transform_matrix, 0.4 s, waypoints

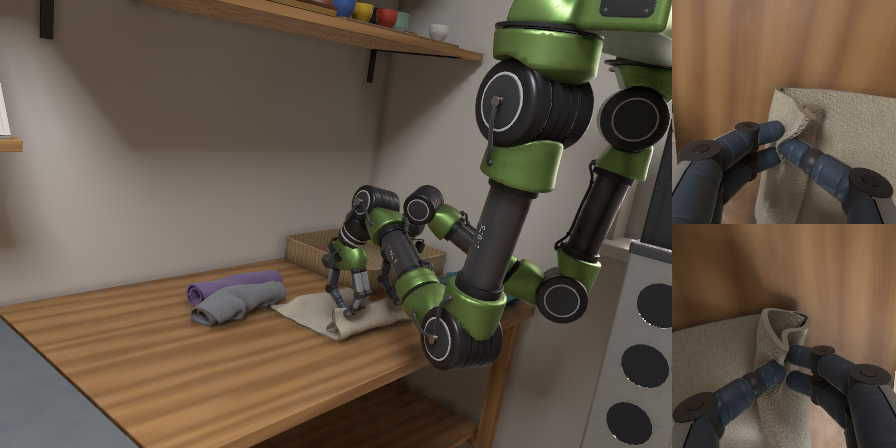R 454 -83 55, -17 0 -99, -98 5 17, 0, tips 0 -8 142, 12 10 145, -12 8 144. L 457 94 63, -17 0 -98, 98 6 -17, 0, tips 0 6 141, 12 -8 145, -12 -8 144. Base. Camera -292 1039 533, 63 -74 -23, -73 -67 13
right matrix: -0.050 -0.984 -0.169 0.454 -0.999 0.052 -0.005 -0.083 0.013 0.169 -0.986 0.055; gripper: 0.000; thumb: 0.000 -0.008 0.142; index: 0.012 0.010 0.145; middle: -0.012 0.008 0.144
left matrix: -0.058 0.983 -0.174 0.457 0.998 0.060 0.004 0.094 0.014 -0.174 -0.985 0.063; gripper: 0.000; thumb: 0.000 0.006 0.141; index: 0.012 -0.008 0.145; middle: -0.012 -0.008 0.144
base: 0.000 0.000 0.000

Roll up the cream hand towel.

right matrix: -0.048 -0.957 -0.287 0.478 -0.999 0.051 -0.003 -0.083 0.018 0.287 -0.958 0.049; thumb: 0.000 0.010 0.133; index: 0.012 -0.007 0.138; middle: -0.012 -0.006 0.138
left matrix: -0.055 0.957 -0.286 0.485 0.998 0.058 0.005 0.094 0.022 -0.285 -0.958 0.053; thumb: 0.000 -0.010 0.132; index: 0.012 0.006 0.138; middle: -0.012 0.005 0.138
